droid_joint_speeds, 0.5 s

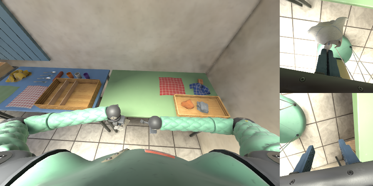R joints 33 44 -88 132 24 -88 0, 384 -98 871, 17 0 -98, 98 -5 17, 56. L joints 34 53 -78 136 42 -89 72, 394 164 929, 0 0 -100, -14 -99 0, 2. Torso joints 916. Base. Head 0 52. Camera 135 1 1667, 61 0 -79, 0 -100 0

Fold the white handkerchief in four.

[-0.05, -0.03, -0.08, 0.01, -0.35, -0.03, 0.07, 0.49, 0.05, -0.04, 0.04, -0.10, 0.07, 0.01, -0.07, 1.00, 0.000, 0.000, 0.000, 0.000, 0.00, 0.00]
